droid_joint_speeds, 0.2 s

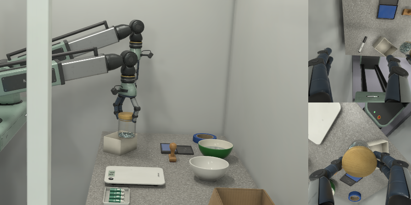R joints -18 101 155 0 -100 -116, 589 9 177, 1 0 -100, -70 71 -1, 66, tips 0 -44 146, 12 38 146, -12 40 147. L joints 12 111 197 0 -111 78, 615 286 289, 0 0 -100, 0 -100 0, 126, tips 0 75 145, 12 -74 147, -12 -74 147. Torso joints 715. Camera 595 -1936 672, 5 98 -21, 100 -4 5

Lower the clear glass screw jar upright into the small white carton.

[-0.31, -0.04, 0.035, 0.04, 0.00, -0.14, 0.60, 0.000, 0.000, 0.000, 0.000, 0.000, 0.000, 0.000, 0.000, 0.000, 0.00, 0.00, 0.000, 0.00, 0.00, 0.00, 0.00, 0.000, 0.000, 0.000, 0.000, 0.000, 0.000, 0.000, 0.000, 0.000, 0.000]
